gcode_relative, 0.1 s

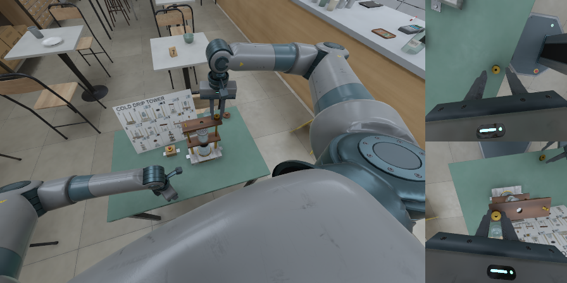R 489 -237 321, 0 0 -100, 43 90 0, 27. L 344 86 51, 0 0 -100, -96 -28 0, 54. Base. Camera 116 -31 804, 46 -23 -85, -44 -90 0

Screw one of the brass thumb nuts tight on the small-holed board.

T1 G91 G1 X0.0 Y0.0 Z0.0 A0.0 B0.0 C-11.7 S10.6
